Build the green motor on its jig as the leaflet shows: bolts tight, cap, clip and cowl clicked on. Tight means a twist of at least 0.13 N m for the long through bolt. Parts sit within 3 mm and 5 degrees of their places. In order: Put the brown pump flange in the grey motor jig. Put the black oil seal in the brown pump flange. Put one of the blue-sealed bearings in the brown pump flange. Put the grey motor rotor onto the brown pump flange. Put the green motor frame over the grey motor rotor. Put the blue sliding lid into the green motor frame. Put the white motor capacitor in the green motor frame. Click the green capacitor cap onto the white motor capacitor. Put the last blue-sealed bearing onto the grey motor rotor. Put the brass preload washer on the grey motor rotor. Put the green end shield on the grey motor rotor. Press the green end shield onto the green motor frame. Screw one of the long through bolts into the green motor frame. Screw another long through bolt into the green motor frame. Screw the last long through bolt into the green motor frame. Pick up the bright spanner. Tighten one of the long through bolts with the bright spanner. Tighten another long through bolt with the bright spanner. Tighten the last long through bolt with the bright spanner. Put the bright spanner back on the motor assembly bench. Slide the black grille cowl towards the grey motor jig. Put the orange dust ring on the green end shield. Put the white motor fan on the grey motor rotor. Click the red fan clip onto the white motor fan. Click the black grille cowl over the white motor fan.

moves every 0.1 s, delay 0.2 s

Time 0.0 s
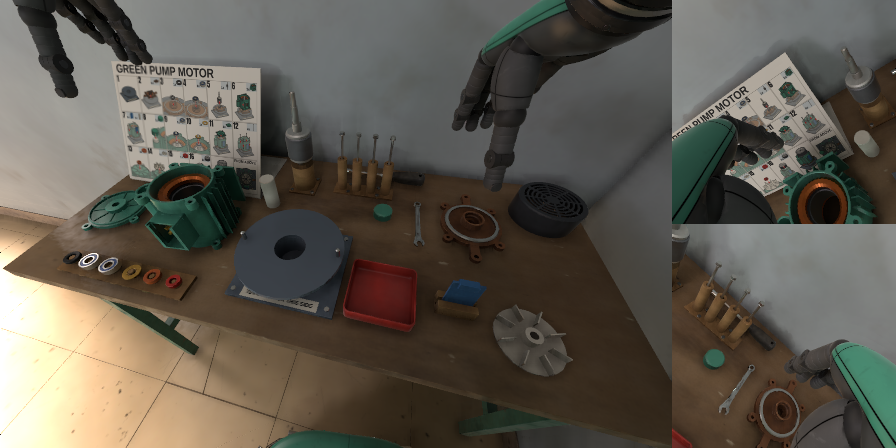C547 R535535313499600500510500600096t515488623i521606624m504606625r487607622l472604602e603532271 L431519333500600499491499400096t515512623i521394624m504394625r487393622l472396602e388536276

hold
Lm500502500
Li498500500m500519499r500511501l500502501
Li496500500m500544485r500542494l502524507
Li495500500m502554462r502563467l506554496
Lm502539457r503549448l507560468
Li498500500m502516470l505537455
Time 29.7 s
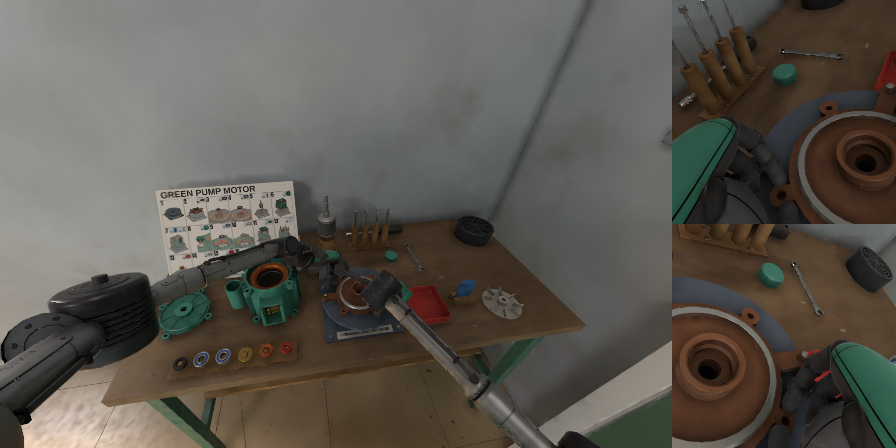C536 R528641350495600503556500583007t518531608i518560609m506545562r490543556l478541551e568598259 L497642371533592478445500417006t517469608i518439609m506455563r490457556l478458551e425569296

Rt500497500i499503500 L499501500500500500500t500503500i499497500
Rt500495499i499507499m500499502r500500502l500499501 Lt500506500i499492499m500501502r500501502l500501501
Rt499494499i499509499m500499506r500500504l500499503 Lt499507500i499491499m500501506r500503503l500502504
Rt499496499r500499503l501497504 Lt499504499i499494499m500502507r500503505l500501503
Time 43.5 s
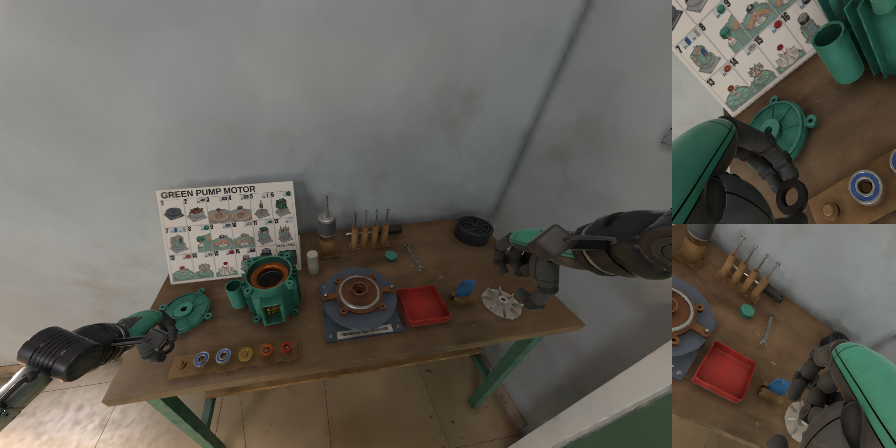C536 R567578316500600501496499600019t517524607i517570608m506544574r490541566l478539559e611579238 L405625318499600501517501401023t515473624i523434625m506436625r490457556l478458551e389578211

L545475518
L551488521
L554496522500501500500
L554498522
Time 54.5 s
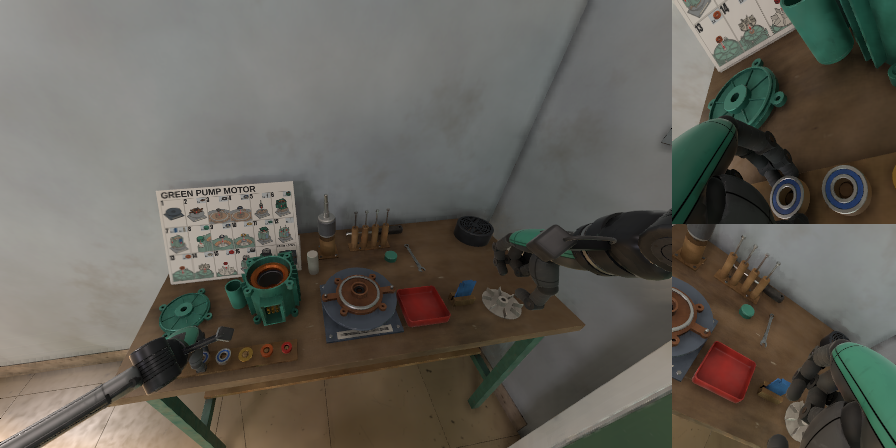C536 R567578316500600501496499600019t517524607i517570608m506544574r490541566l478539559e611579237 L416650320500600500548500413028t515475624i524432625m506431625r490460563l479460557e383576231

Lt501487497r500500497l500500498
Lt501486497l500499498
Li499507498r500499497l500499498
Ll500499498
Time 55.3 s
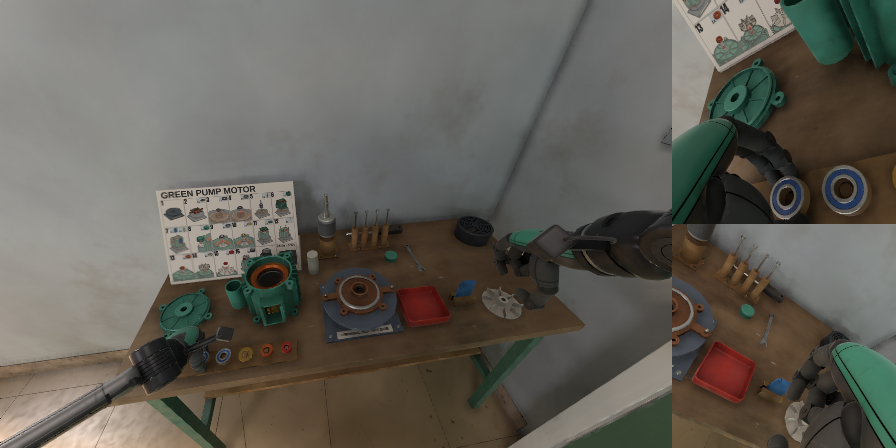C536 R567578316500600501496499600019t517524607i517570608m506544574r490541566l478539559e611579237 L416650320500600500548500413028t515475624i524432625m506432625r491459557l478459552e383576231

L500494500i499508498r500498499e496494502
L500483500
L500469500t501483496m500508497
L499456499
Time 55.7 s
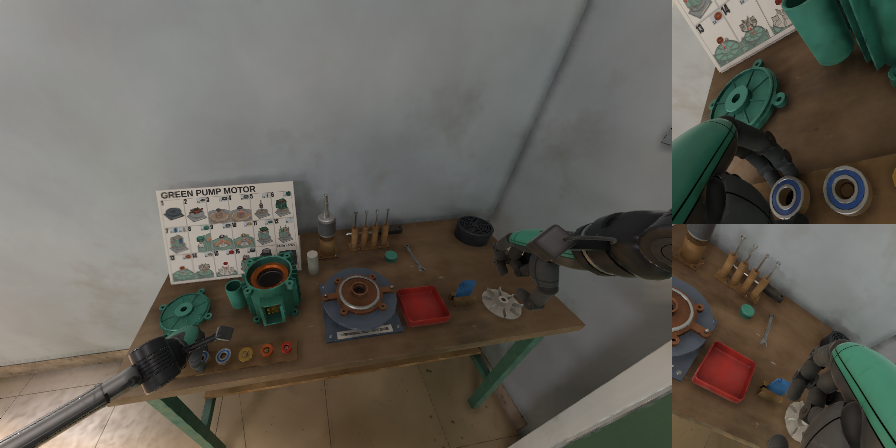C536 R567578316500600501496499600019t517524607i517570608m506544574r490541566l478539559e611579237 L416649320500600500548500413028t515475624i524433625m506432625r490457556l478458551e382575231

L500447500
L503443500e487471506
L513447504499501500500e490477515
L526455510499503500500e497490527
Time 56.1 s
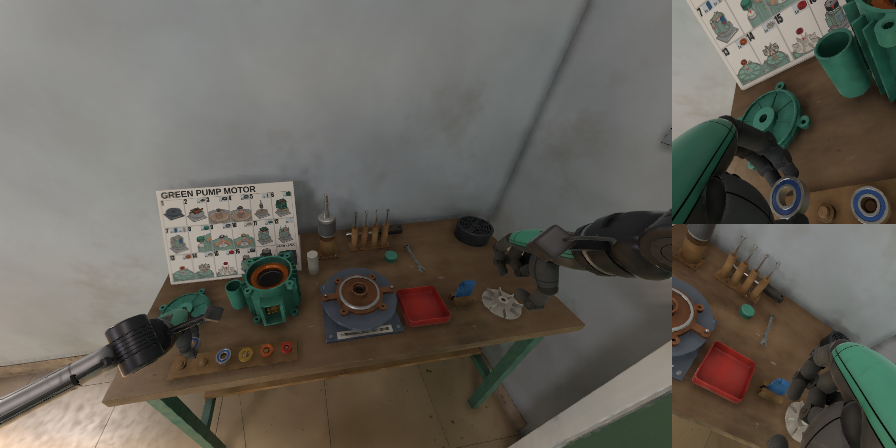C536 R567578316500600500496499600019t517524607i517570608m506544574r490541566l478539559e611579237 L417628320500600500549500413028t515475624i524433625m506432625r490457556l478458551e376563233

L536468516500504500500e510520530
L543483519500505500500e523542531
L548494520500505500500
L552497521500506500500e535541539
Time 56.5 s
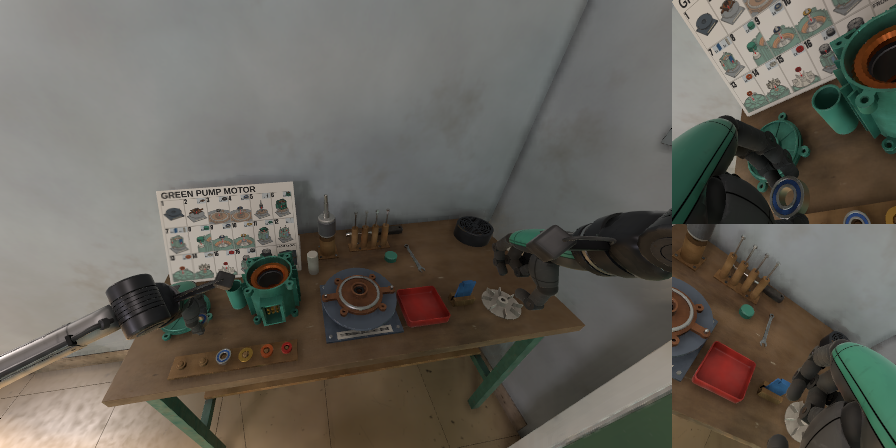C536 R567578316500600501496499600019t517524607i517570608m506544574r490541566l478539559e611578237 L427615325500600500545500411028t515475624i524433625m506432625r490457556l478458551e376563240

L554498522500506500500e538534540
L555498523500506500500e541529539
L555498523501506499500
L555499522501506499500
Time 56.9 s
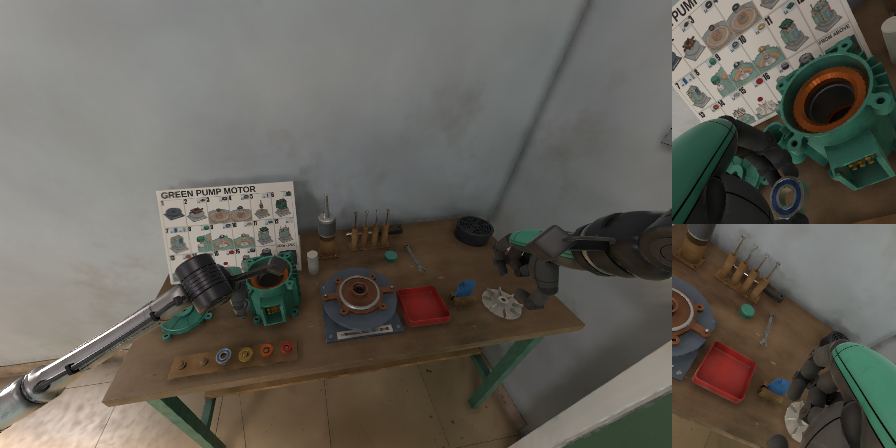C536 R567578316500600501496499600019t517524607i517570608m506544574r490541566l478539559e611579238 L448615333499600499538499408028t515475624i524433625m506432625r490457556l478458551e390581256

L554499521501506499500
L553499521500506500500
L553499522500506500500
L554499522501505499500
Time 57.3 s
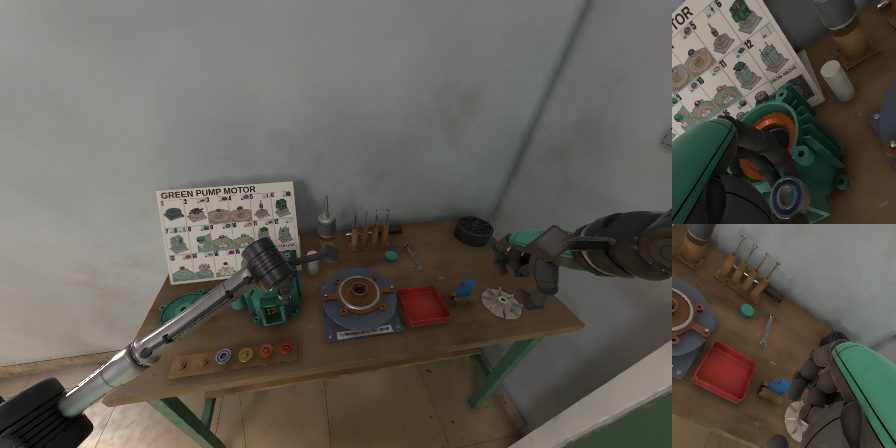C536 R567578316500600500496499600019t517524607i517570608m506544574r490541566l478539559e611579237 L472614344500600499530499404027t515475624i524433625m506432625r490457556l478458551e413590273

L554499522501505499500
L553499522501506499500e543493524
L552501522500506499500e542490522
L550506521500505499500e541489517
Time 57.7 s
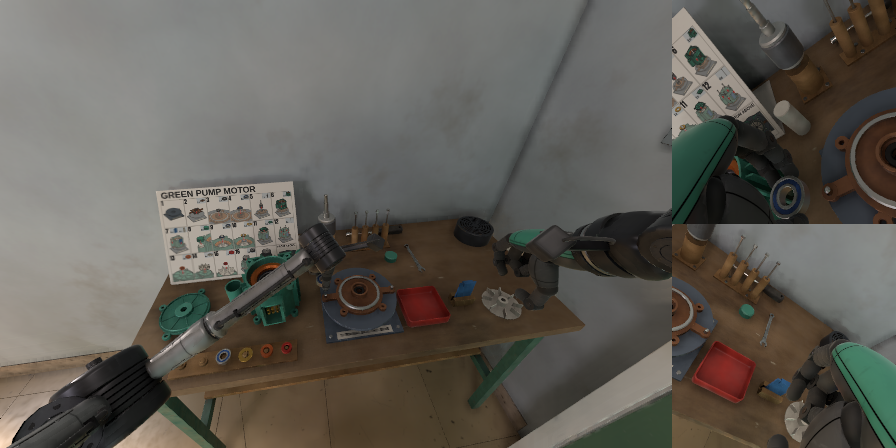C536 R567578316500600501496499600019t517524607i517570608m506544574r490541566l478539559e611579237 L494614353499600499522499402027t515475624i524433625m506432625r490457556l478458551e431588283

L543513518501504499500
L527524511501503499500
L512532505
L502533501
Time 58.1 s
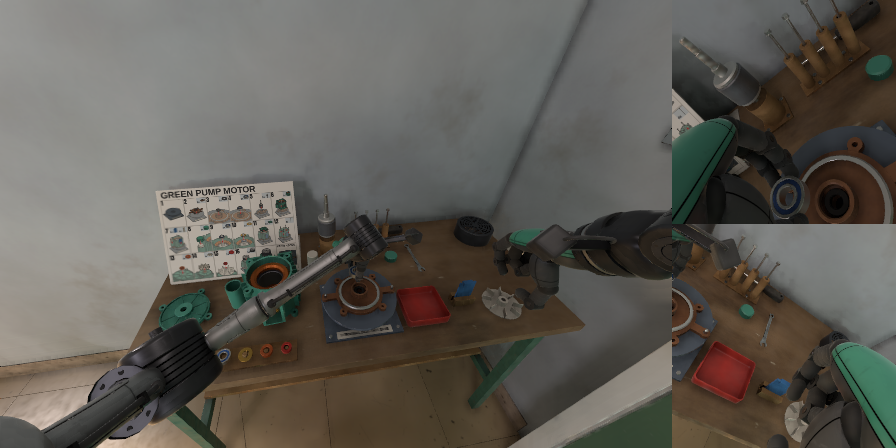C536 R567578316500600501496499600019t517524607i517570608m506544574r490541566l478539559e611578237 L510617360499600499516499401027t515475624i524433625m506432625r490457556l478458551e444585288

L499525501
L498514500
hold
hold
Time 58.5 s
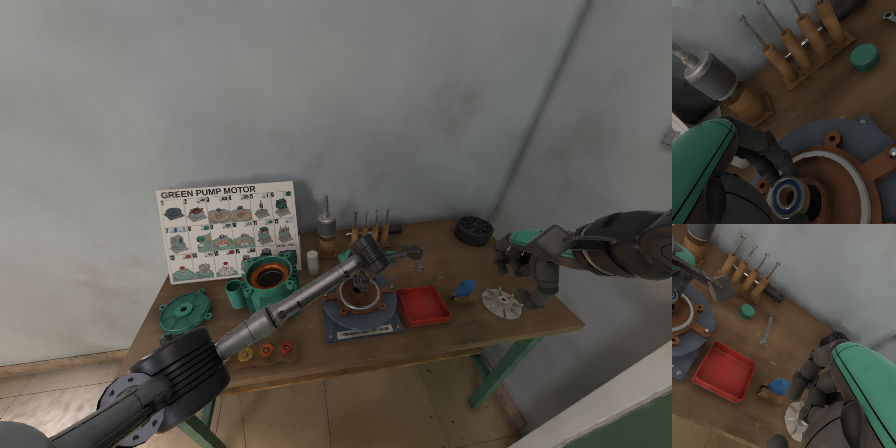C536 R567578316500600500496500600019t517524607i517570608m506544574r490541566l478539559e611579237 L512629360500600499515499401027t515475624i524433625m506432625r490457556l478458551e447587286

hold
hold
L500502500
L500505501
L500506501
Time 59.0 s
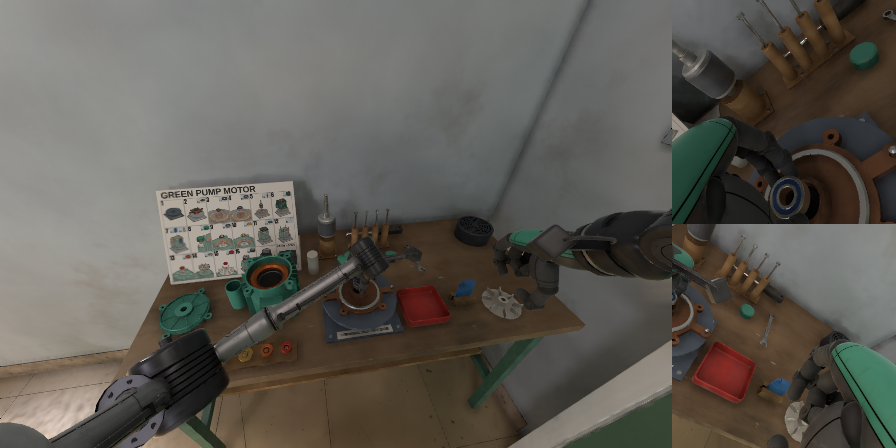C536 R567578316500600501496499600019t517524607i517570608m506544574r490541566l478539559e611579237 L512629360500600499516499401027t515475624i524433625m506432625r490457556l478458551e447587286

L500506500
L500506500
L500506500
L499506500
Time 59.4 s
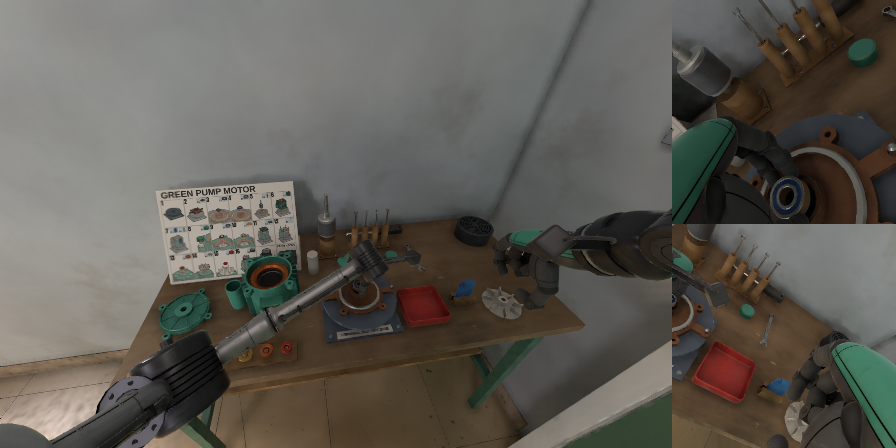C536 R567578316500600500496499600019t517524607i517570608m506544574r490541566l478539559e611579237 L512632360500600499516499401027t515475624i524433625m506432625r490457556l478458551e447588286

L500499500
hold
L500499500
hold
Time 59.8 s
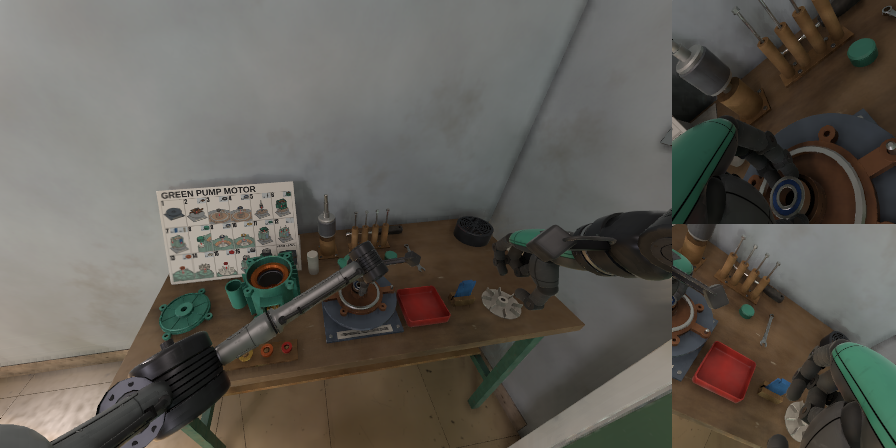C536 R567578316500600501496499600019t517524607i517570608m506544574r490541566l478539559e611579238 L512632361500600500516500401027t515475624i524433625m506432625r490457556l478458551e447588286

hold
hold
L499500500t500491498i499504499m500504499
Lt500499500i500501500m500501500
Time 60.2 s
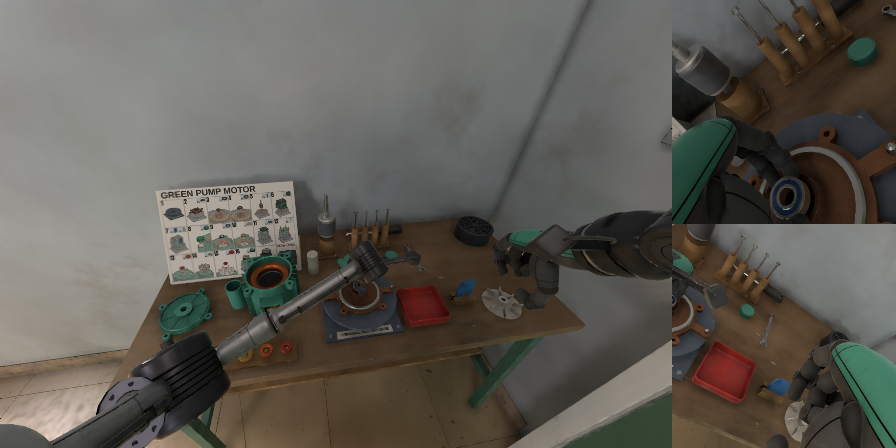C536 R567578316500600501496499600019t517524607i517570608m506544574r490541566l478539559e611579238 L512632360500600499516499401027t515475624i524433625m506432625r490457556l478458551e447588285

Lt500501500i500499500m500499500
Lt500501500i500498500m500498500
Lt500501500i500497500m500497500
Lt500502500i500497500m500497500
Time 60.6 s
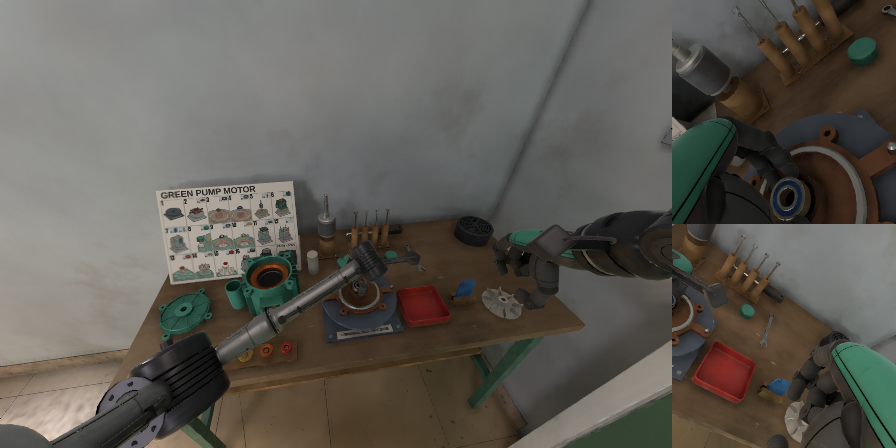C536 R567578316500600501496499600019t517524607i517570608m506544574r490541566l478539559e611579237 L512632361500600499516499401031t515477625i524432625m506431625r490457556l478458551e447588285

hold
hold
Lr500501501l500500501
Lr500502504l500502504
Lr500501503l500501503
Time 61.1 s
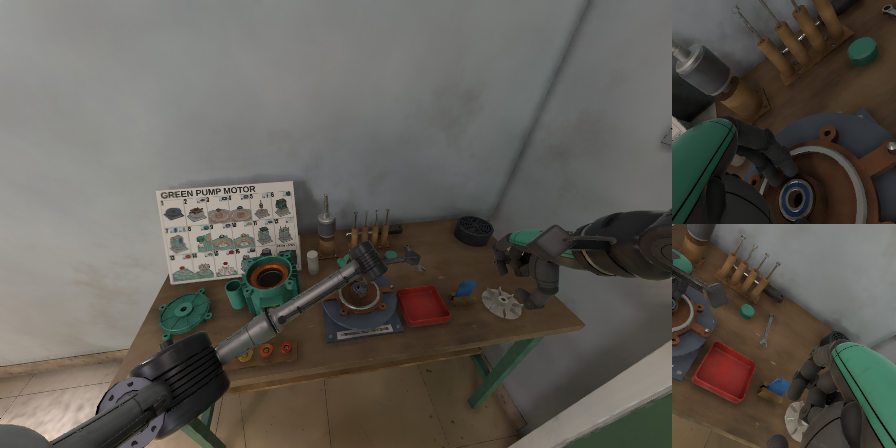C536 R567578316500600500496499600019t517524607i517570608m506544574r490541566l478539559e611579237 L512632361500600499516499401036t515479625i524428625m506428625r490457556l478458551e447588285

Lr500501506l501502505
Lm501500500l500500503
L500497500l500500503
L499483499r500500502l500500502
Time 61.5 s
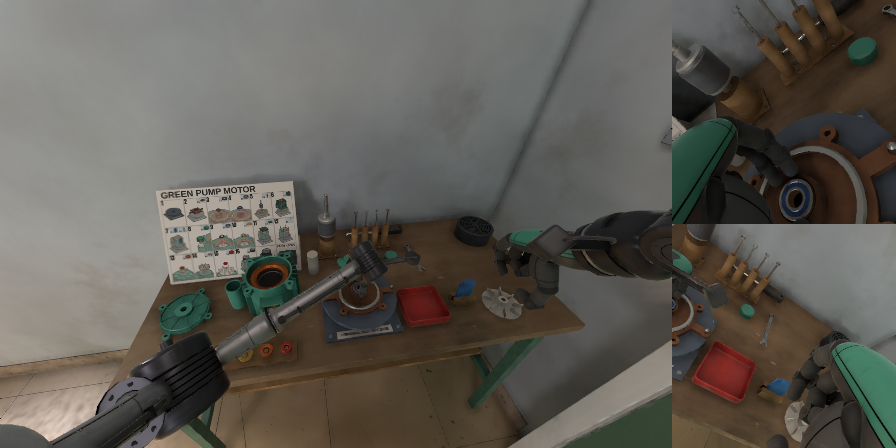C536 R567578316500600501496499600019t517524607i517570608m506544574r490541566l478539559e611579237 L512632361500600499516499401036t515479625i524428625m506428625r490459562l478460556e447588285

L496468498r500500502
L484461492501503501500
L470462485500506501500r500501501l501500501
L459465479500508500500r500501501
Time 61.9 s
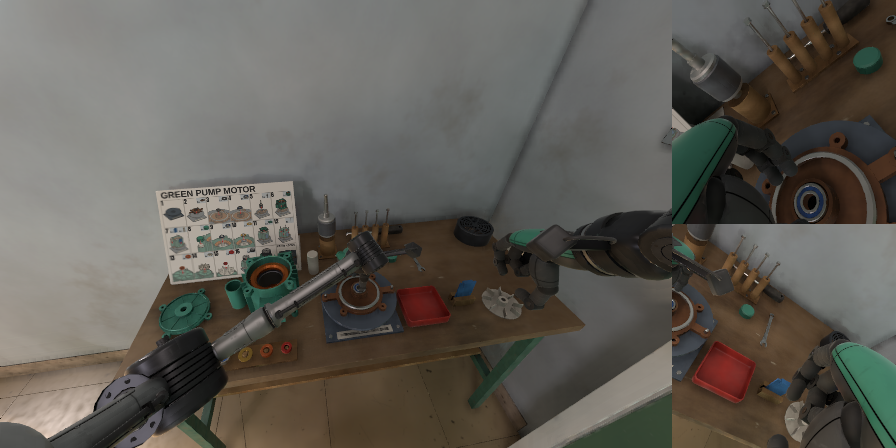C536 R567578316500600500496499600019t517524607i517570608m506544574r490541566l478539559e611579237 L509622359500600500514500401036t515479625i524428625m507428625r490459565l478460558e444587286

L455467477500508500500e451499492
L454469477499508500500
L455469477499508501500
L456468477499509501500
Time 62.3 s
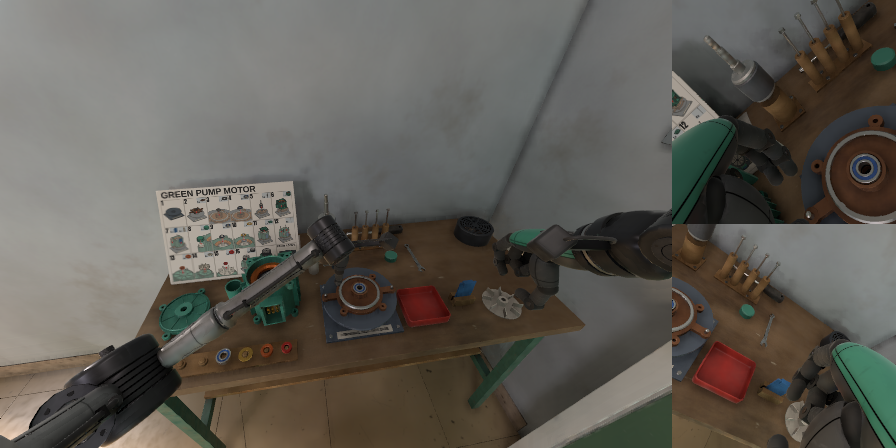C536 R567578316500600500496499600019t517524607i517570608m506544574r490541566l478539559e611579237 L495610352500600501505501400036t515479625i524428625m507428625r490460566l479460559e430588284

L456469476499509501500
L455469477499508500500
L455469477499508500500
L456469478499508500500
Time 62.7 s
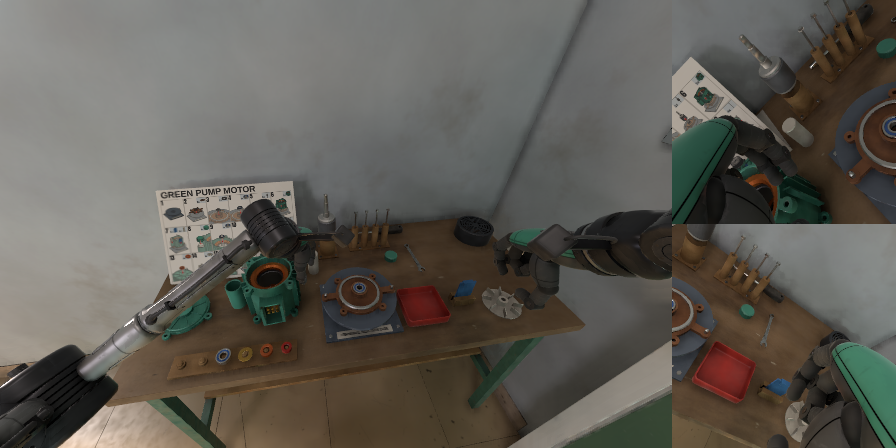C536 R567578316500600501496499600019t517524607i517570608m506544574r490541566l478539559e611579237 L475595341500600501492501400036t515479625i524428625m507428625r490460566l479460559e408583276

L457470478500508501500e459477477
L462473480500507501500e463476476
L467477483499506500500
L474482487499505500500
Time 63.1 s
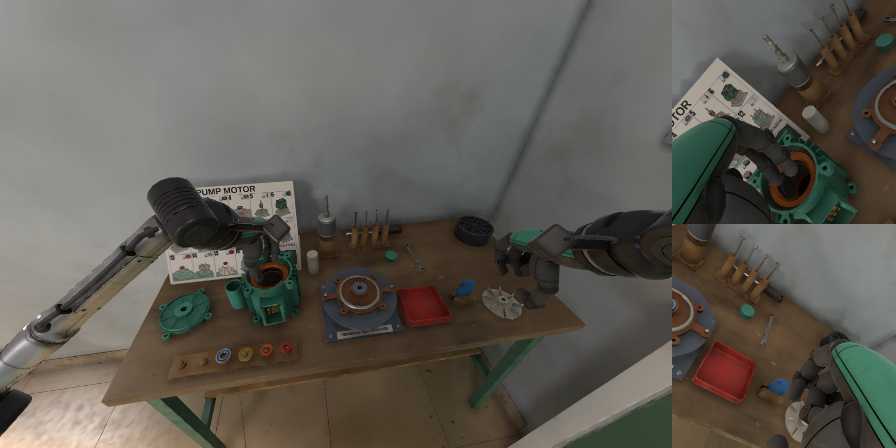C536 R567578316500600500496500600019t517524607i517570608m506544574r490541566l478539559e611579237 L460584333499600501482501402036t515479625i524428625m507428625r490460566l479460559e395578269

L480487490499504500500
L489492495
hold
hold
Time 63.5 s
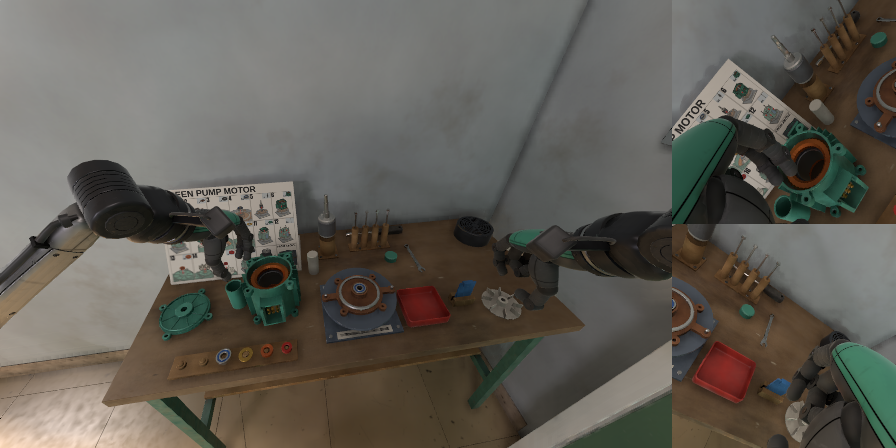C536 R567578316500600500496499600019t517524607i517570608m506544574r490541566l478539559e611579237 L451578328500600501476501403036t515479625i524428625m507428625r490460566l479460559e385571260

L500500500
hold
Rt500499501i500502502
Rt501494508i500509510m499501511
Rt502482516i501521516m499512532
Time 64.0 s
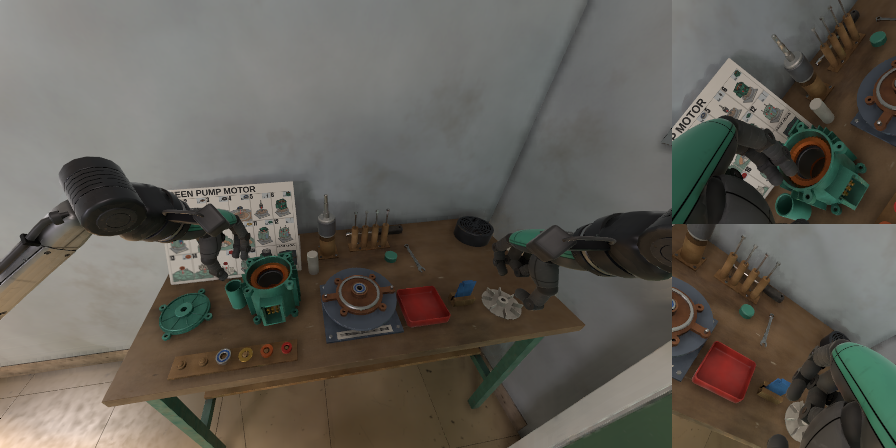C536 R567578316500600501496499600019t517523607i517571609m506544574r490541566l478539559e611579237 L451577328500600500476500403036t515479625i524428625m507428625r490460566l479460559e385570260

Rt499471515i505529513m499541547
Rt500473507i506520505m501554537
Rt497483500i505511499m501546516
Ri503505499m501526502
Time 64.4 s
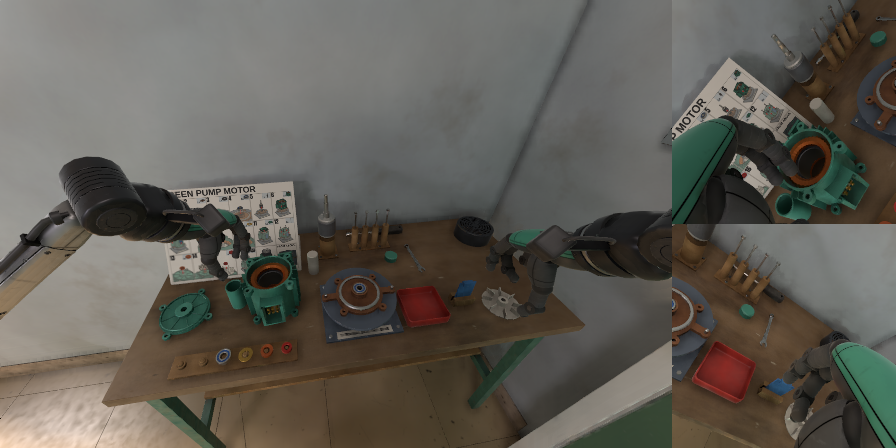C536 R567578316500600500496499600070t518499624i520599626m505569619r490541566l478539559e611579237 L450578328500600500476500403036t515479625i524428625m507428625r490460566l479460559e385570260

Rm501511499
hold
Rt500499500 B501500503
B505501515
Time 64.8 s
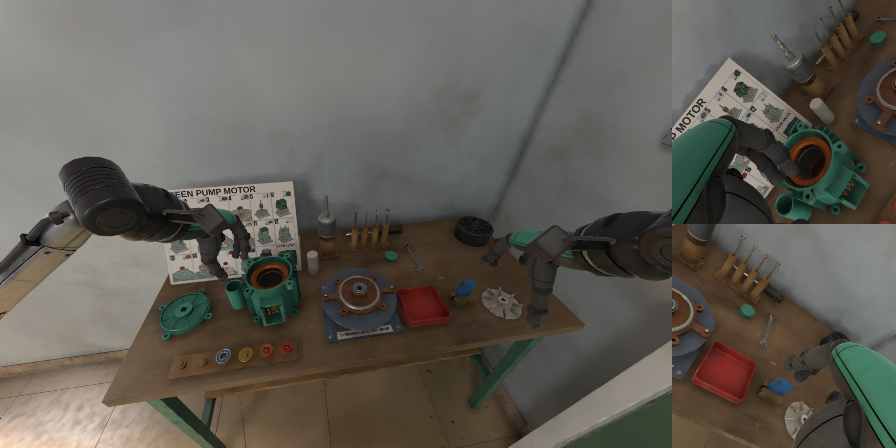C536 R567578316500600501496499600096t515488623i524606624m507606626r490541566l478539559e611579237 L450577328500600500476500403036t515479625i524428625m507428625r490460566l479460559e385570260

B512502532
B518503550
B522503560
B523504564
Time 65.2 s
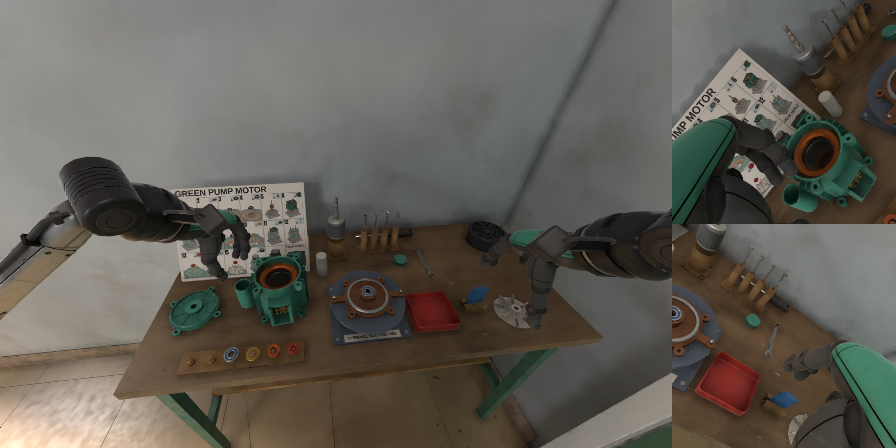C536 R567578317500600501496499600096t515487623i524606624m507606626r490541566l478539559e611579236 L450577329500600501476501403036t515479625i524428625m507428625r490460566l479460559e385571262

B522503559
B517503548
B510501530
hold
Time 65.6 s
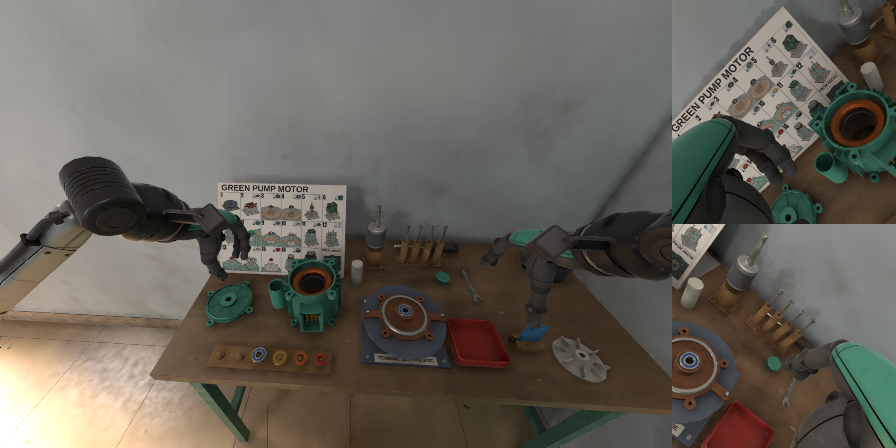C536 R567578316500600500496500600096t515488623i524606624m507606626r490541566l478539559e611579237 L451578328500600500476500403036t515479625i524428625m507428625r490460566l479460559e385570259

hold
hold
hold
hold
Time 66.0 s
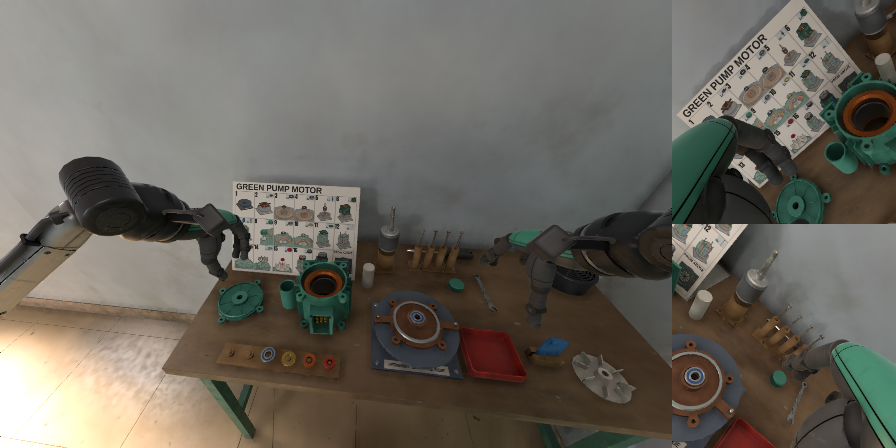C536 R567578316500600501496499600096t515488623i524606624m507606626r490541566l478539559e611579238 L450577329500600501476501403036t515479625i524428625m507428625r490460566l479460559e385571261

R496500516501505503500t500502501i500498501m500498500
R493499531502509506500t500508501i500492501m500492499
R489499544503513508500t500504501i500496501m500498500
R487499550504515509500t500521503i500490502m500489500r500500498l501500499
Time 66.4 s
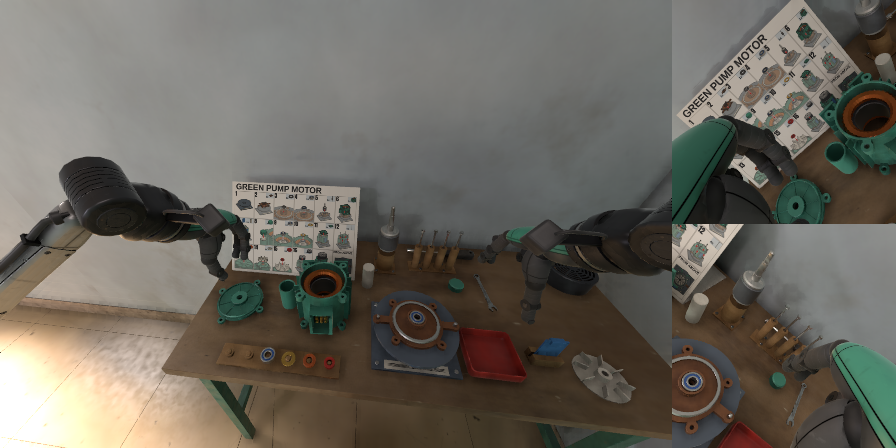C536 R566578322496600502502498600096t515491624i524602625m507603625r490541566l478539559e610579242 L451577328500600500476500403036t515479625i524428625m507428625r490460566l479460559e385570260

R486500554505517510500t500504500i500496500m500496500r500499500l501500500
R487500555505517510500t500512501i500495501m500494500r500500499
R487500555505517510500t501524499i499488501m499488500r500500497l500501498
R486499554505517510500t500499500i500501500m500498500r500500501l500500501
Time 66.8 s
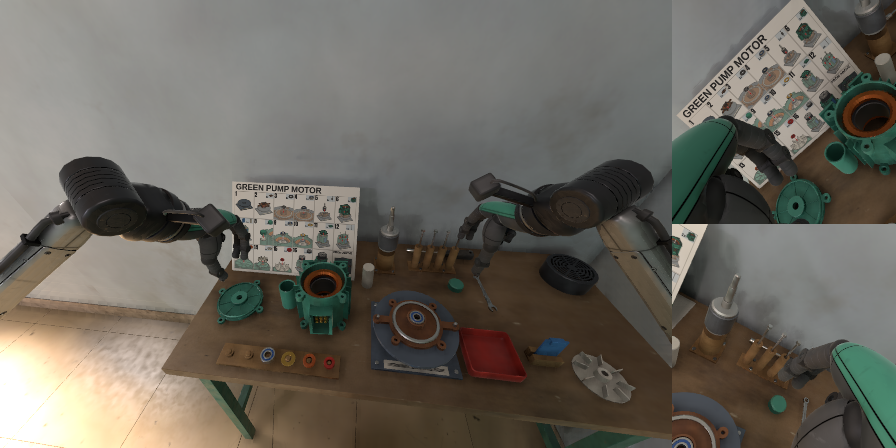C536 R560578343484598508524496597078t515503625i524595626m507596625r490540565l479539559e600581257 L451578328500600500476500403036t515479625i524428625m507428625r490460566l479460559e385570260

R486499554505517510500t499487498i500505498m500504500
R486500554505517510500r500500502
R486500554505517510500t500491499
R486500554505517510500
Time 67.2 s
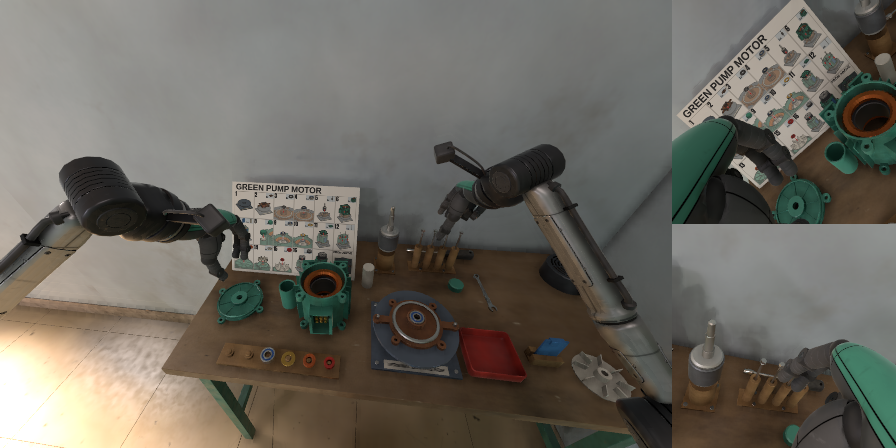C536 R555578362475595517543495590077t515503625i523595626m506594625r490540566l479539560e591581267 L450577328500600500476500403036t515479625i524428625m507428625r490460566l479460559e385570260

R486499553505517510500
R487501549505516509500
R489507541505514508500e481483518
R492514530504510506500e490488511
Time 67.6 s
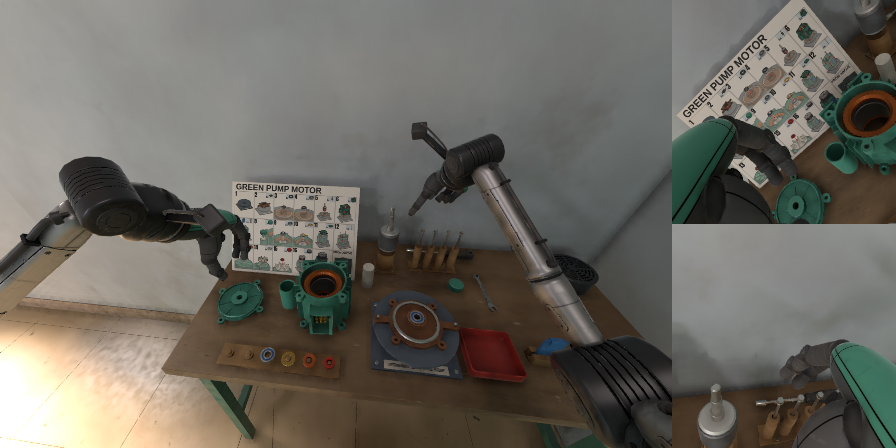C536 R548578386467590529565499576084t515497625i523597625m506596625r490540566l479539560e574575281 L451578328500600500476500403036t515479625i524428625m507428625r490460566l479460559e385570260

R496518517503506503500e496497504
R499520506
R501514501
hold
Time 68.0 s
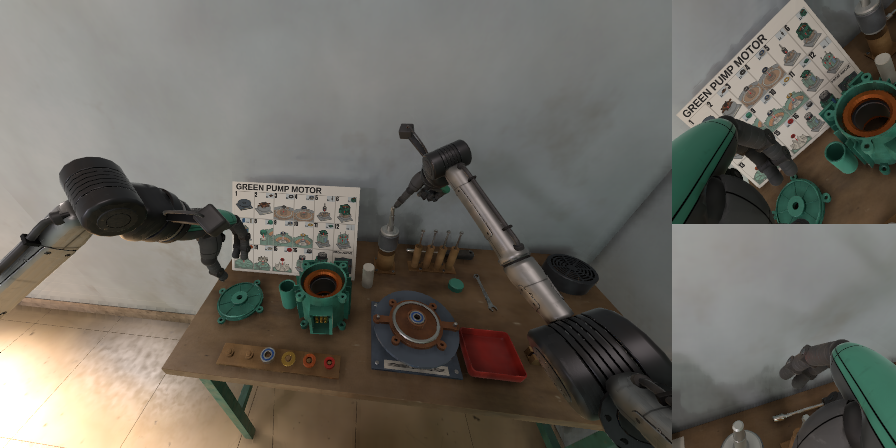C536 R546584395465587535571500570084t515497625i523597625m506596625r490540566l479539560e571571284 L450577328500600500476500403036t515479625i524428625m507428625r490460566l479460559e385570260

hold
hold
hold
R497512502e504498500
R495526504e503500499
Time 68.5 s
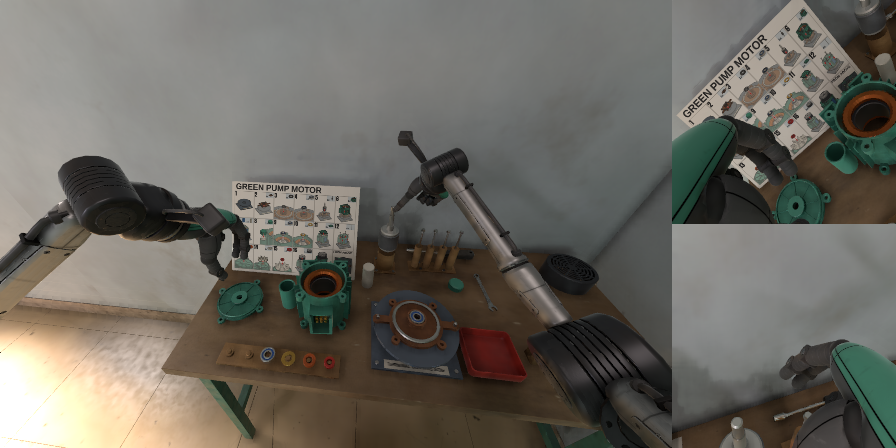C536 R546586395465587536572500570084t515497625i523597625m506596625r490540566l479539560e572573283 L450577328500600500476500403036t515479625i524428625m507428625r490460566l479460559e385570260

R495537506e498504498
R494539506500501501500
R493536506
R494532505
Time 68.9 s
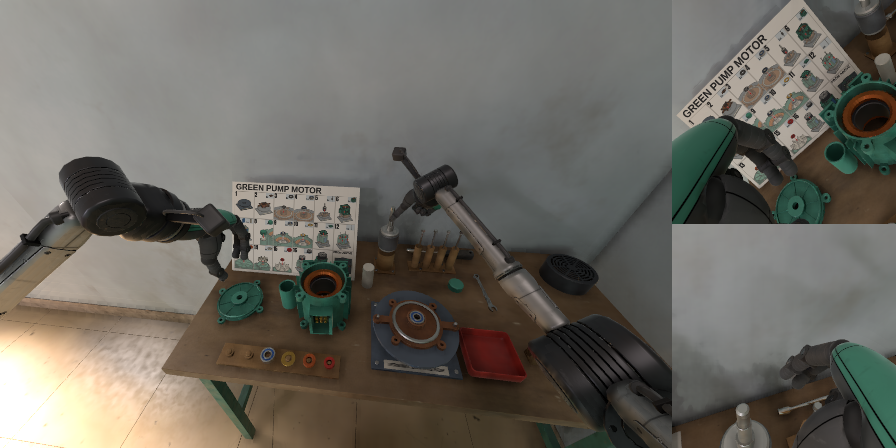C536 R544597397465587536572500570084t515497625i523597625m506596625r490540566l479539560e572573283 L450578328500600500476500403036t515479625i524428625m507428625r490460566l479460559e385570260

R496525504500500500500
R497520503
R498511501
R499504500
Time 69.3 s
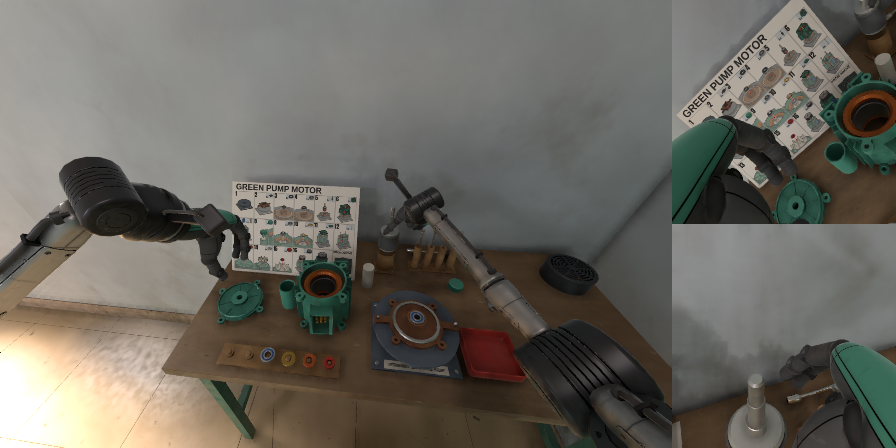C536 R542609398465587536572501570084t515497625i523597625m506596625r490540566l479539560e568576283 L451578328500600500476500403036t515479625i524428625m507428625r490460566l479460559e385570260

hold
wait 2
R499512504
R497524508
R494528510
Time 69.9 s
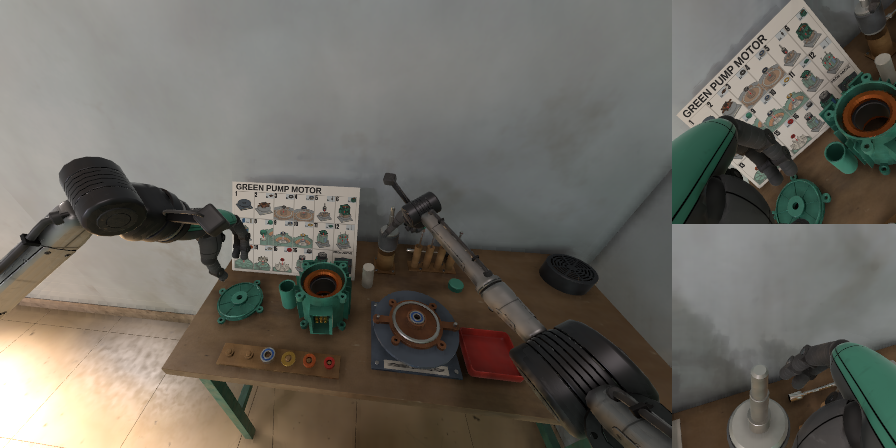C536 R542611399465587536572501569084t515497625i523597625m506596625r490540566l479539560e567576283 L451578328500600500476500403036t515479625i524428625m507428625r490460566l479460559e385570260

R493521509
R495512505
hold
hold
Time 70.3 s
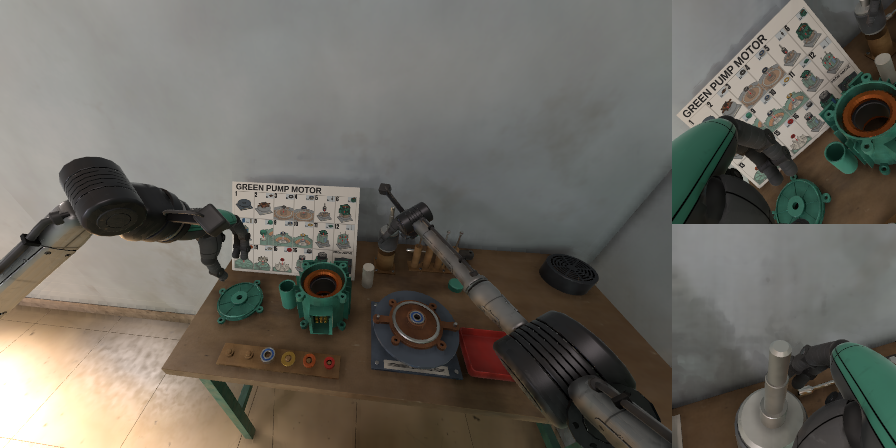C536 R539621402465587535572501570084t515497625i523597625m506596625r490540566l479539560e560574285 L451578328500600500476500403036t515479625i524428625m507428625r490460566l479460559e385570260

hold
hold
Rt500504500i500494501m500495500
hold
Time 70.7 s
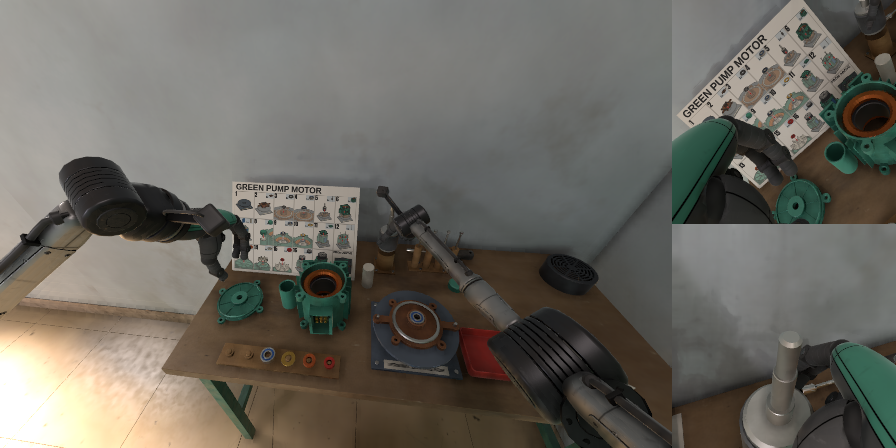C536 R539622402465587536572501570084t515497625i523597625m506596625r490540566l479539560e560574285 L450577328500600500476500403036t515479625i524428625m507428625r490460566l479460559e385570260

Ri500495500m500495500
Rt500503500i500497500m500495500
Rt500503500i500497500m500495500
Rt500503500i500496500m500495500
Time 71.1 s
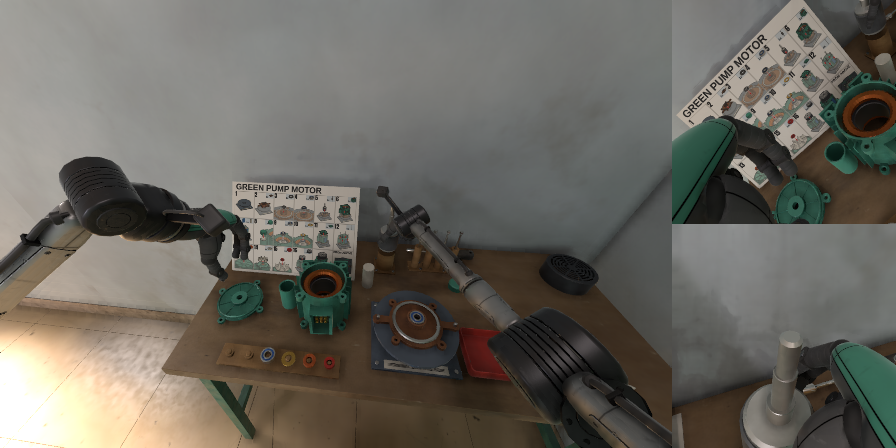C536 R539622402465587536572501570073t515502625i523590626m506589625r490540566l479539560e560574285 L450578328500600500476500403036t515479625i524428625m507428625r490460566l479460559e385570260

Rt500503500m500495500
Rt500503500i500496500m500495500
Rt500503500i500496500m500495500
Rt500503500i500496500m500495500
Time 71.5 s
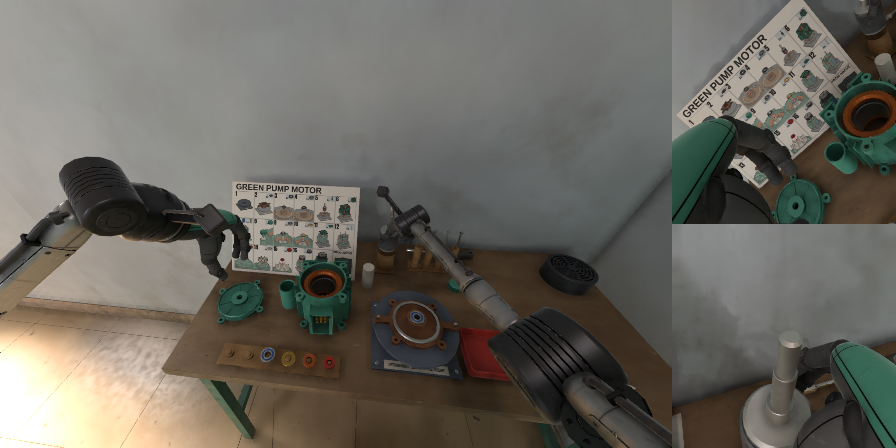C536 R539622402465587536572501570065t515505625i523586626m506584625r490540566l479539560e560574285 L451578328500600500476500403036t515479625i524428625m507428625r490460566l479460559e385570260

Rt500504500i500496500m500495500
Rt499499500i500496500m500500499
Ri500495500
Ri500495500
Rt500508500m500496500
Rt501526497i499489498m500488498r500500497l500500498
Rt503542491i498480496m499481495
Rt504545488i498477494m499479493r500500497l501500497
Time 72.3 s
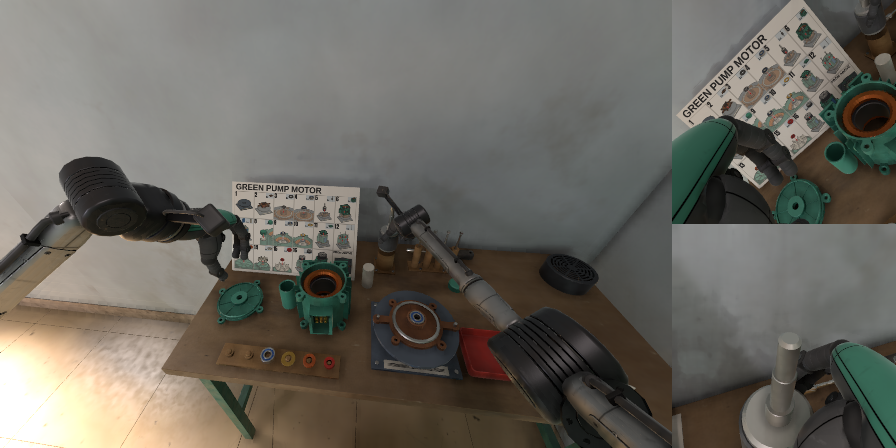C536 R539622402465587536572501570057t515507625i524579626m506580625r490540566l479539560e560574285 L450578328500600500476500403036t515479625i524428625m507428625r490460566l479460559e385570260

Rt504547487i498474494m499476493r500500497
R500497500t504546487r500500497l501501497
R500493500r500500497
R500488500r500500497l500500498
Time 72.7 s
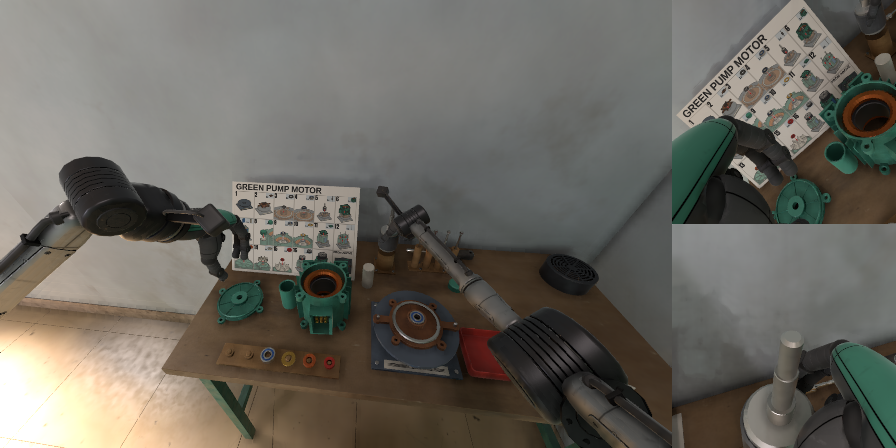C536 R539622402465587536572500570054t515510625i524578626m506579625r490540562l479539557e560574285 L451578328500600500476500403036t515479625i524428625m507428625r490460566l479460559e385570260

R500484500m500476492r500501497l500500498
R500479499
R499476499t507547486r500501498l500501498
R500479499
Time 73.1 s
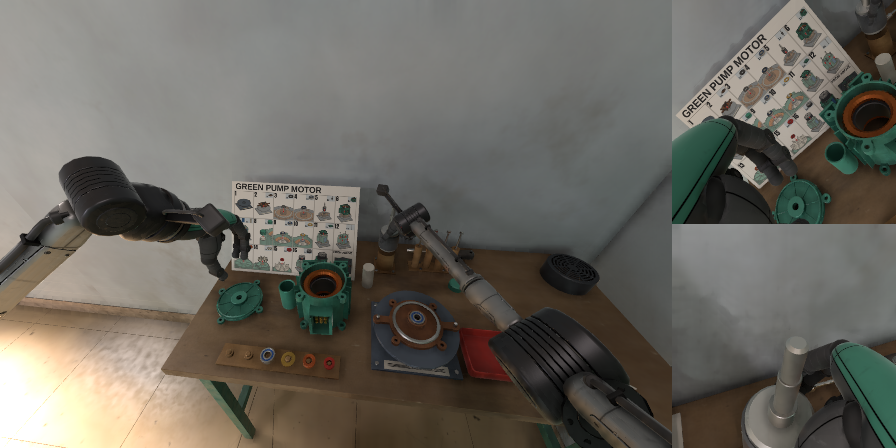C536 R539620402465587535572501569054t512509625i523577626m506579625r490541558l479540553e561573284 L450578328500600500476500403036t515479625i524428625m507428625r490460566l479460559e385570259

R501482498
Rt509547486r499501499l500501499
hold
hold
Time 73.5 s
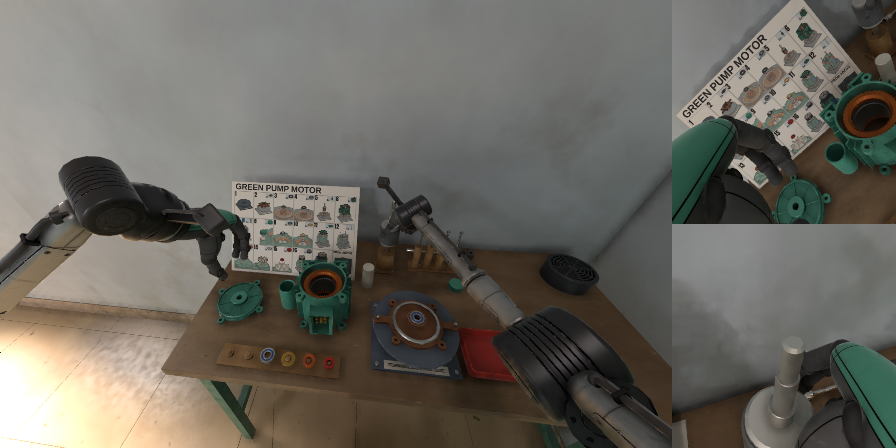C536 R539615402465587535572501569054t512509625i524577626m506579625r490541557l479541552e562573285 L450578328500600500476500403036t515479625i524428625m507428625r490460566l479460559e385570260

hold
hold
R499492498
R499491497
R499491497
